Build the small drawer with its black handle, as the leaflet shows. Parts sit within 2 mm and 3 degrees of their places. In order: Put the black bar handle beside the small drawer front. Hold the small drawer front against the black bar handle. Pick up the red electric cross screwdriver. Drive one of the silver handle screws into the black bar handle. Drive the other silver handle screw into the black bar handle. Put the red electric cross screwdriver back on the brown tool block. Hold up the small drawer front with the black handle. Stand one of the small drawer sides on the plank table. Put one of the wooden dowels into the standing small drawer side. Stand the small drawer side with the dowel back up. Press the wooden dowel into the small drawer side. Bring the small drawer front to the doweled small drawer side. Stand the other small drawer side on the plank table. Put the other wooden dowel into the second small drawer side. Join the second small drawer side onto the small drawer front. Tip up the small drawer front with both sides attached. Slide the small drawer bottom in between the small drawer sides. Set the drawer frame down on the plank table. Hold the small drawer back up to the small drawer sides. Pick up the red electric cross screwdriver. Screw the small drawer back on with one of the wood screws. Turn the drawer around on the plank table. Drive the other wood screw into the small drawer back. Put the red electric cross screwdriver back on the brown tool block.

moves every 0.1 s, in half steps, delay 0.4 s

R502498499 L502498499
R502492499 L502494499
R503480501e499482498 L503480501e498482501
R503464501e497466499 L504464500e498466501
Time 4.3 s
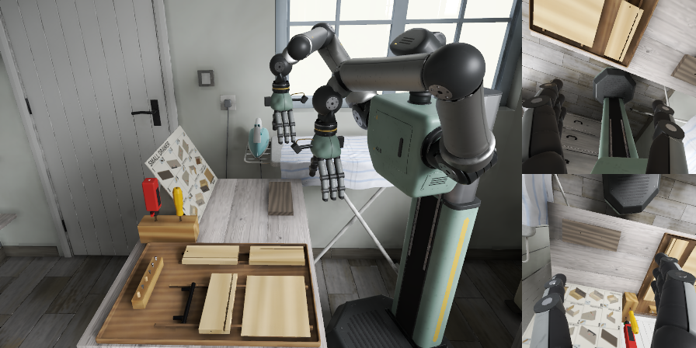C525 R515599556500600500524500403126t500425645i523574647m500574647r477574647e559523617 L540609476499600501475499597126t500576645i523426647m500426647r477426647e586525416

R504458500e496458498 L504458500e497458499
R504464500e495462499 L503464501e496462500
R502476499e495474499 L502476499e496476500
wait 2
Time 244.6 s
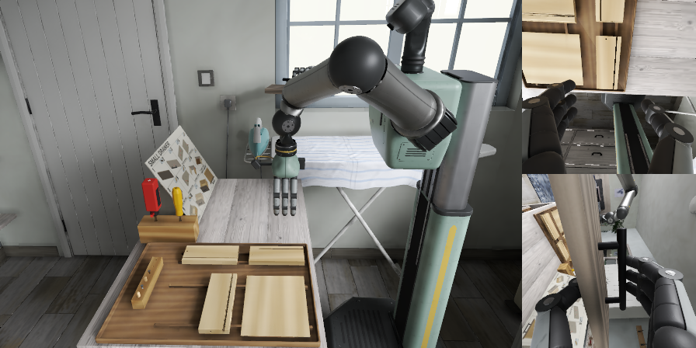C525 R537568615466502406500400498047t500466644i523531646m500531646r477531647e646568661 L514624478499600500507501600097t500558645i523443647m500443647r477443647e543522416

B503495515
B502495513
hold
hold
hold
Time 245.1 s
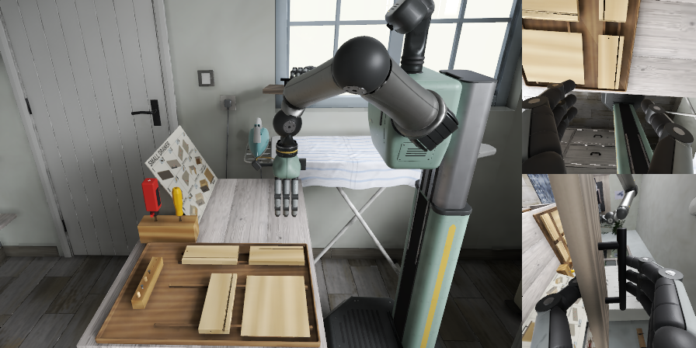C525 R533568614469502405500400498047t500466644i523531646m500531646r477531647e642568663 L515624477499600500504500600097t500558645i523443647m500443647r477443647e545522415

hold
hold
hold
hold
hold
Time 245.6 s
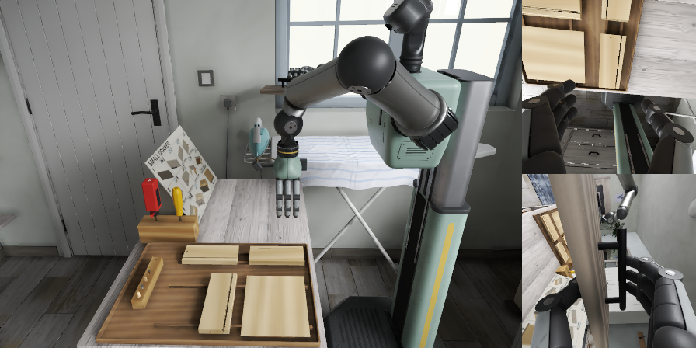C525 R533568614470502405500400498047t500466644i523531646m500531646r477531647e640568664 L515624476498600500503500600097t500558645i523443647m500443647r477443647e546522415

hold
R502498496
Rr500479494
hold
hold
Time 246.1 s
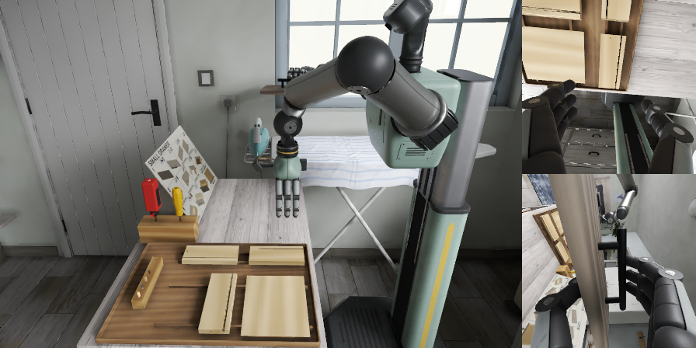C525 R532568614470502405500400498047t500466644i523531646m500531646r477531647e640568664 L515624476499600500503501600097t500558645i523443647m500443647r477443647e546522415

hold
hold
hold
hold
R503496498
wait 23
L502498496
L500498493500498500500
L497496488499496503500
L495492480499494503500
L495490473499492503500e517490490
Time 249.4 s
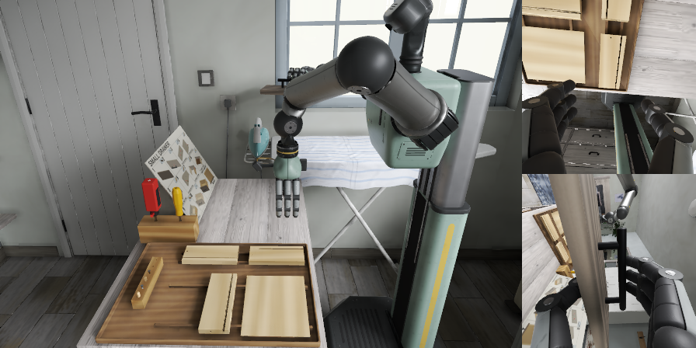C525 R532569614470502405500400498047t500466644i523531646m500531646r477531647e640568664 L515624476499600500503501600097t500558645i523443647m500443647r477443647e546522415

L493490469499490505500e520488490
L492488463499490505500e522490487
L490486460499488505500e526490482
L489484455500484507500e531490481
L491484450500482507500e536490478
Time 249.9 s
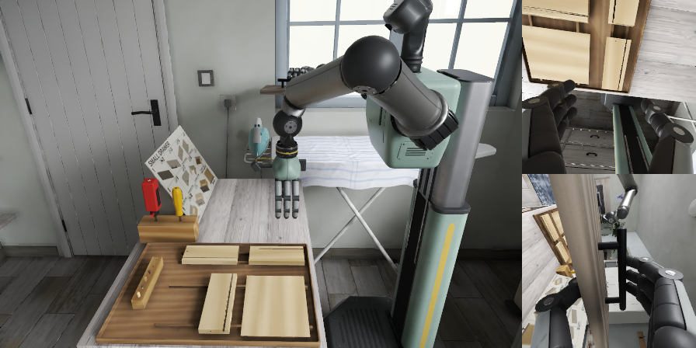C525 R532569614470502405500400498047t500466644i523531646m500531646r477531647e640568664 L513623472497600499498501600097t500558645i523443647m500443647r477443647e550521412

L493482446500482507500e539492476
L495482445501482509500e542494473
L495482442501480509500e545496470
L499484440502478508500e546500472
L502486441504478507500e550504470
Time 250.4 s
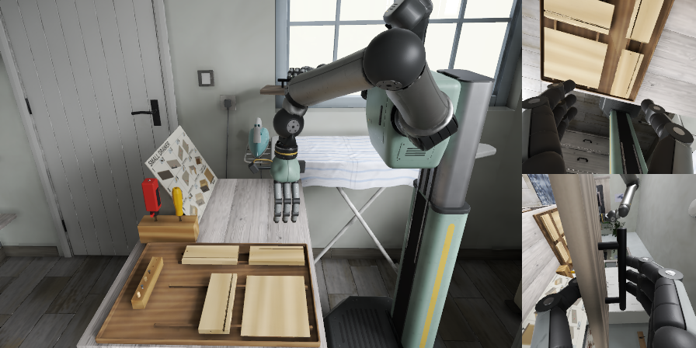C525 R532569614470502405500400498047t500466644i523531646m500531646r477531647e640569664 L510619460491600497483501599097t500558645i523443647m500443647r477443647e559518406

L503486442505478509500e552508471
L506488445507476508500e552512471
L509492448510476508500e554518470
L511498452510476508500e553524468
Rt500537486 L512502458511478507500e550530470
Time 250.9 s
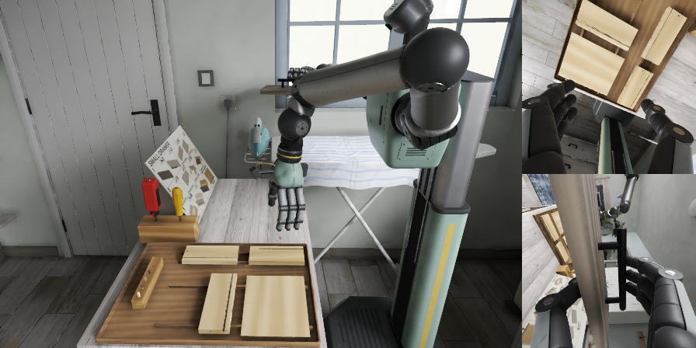C525 R532568614470502405500400498047t500466644i523531646m500531646r477531647e640568664 L508614444484599498464496593097t500558645i523443647m500443647r477443647e574519397

L513506467513480506500e546536472
L511510475515480505500e542542473
L511514484516482504500e536546474
L509518492517484506500e532552476
L507522503519486505500e527554479
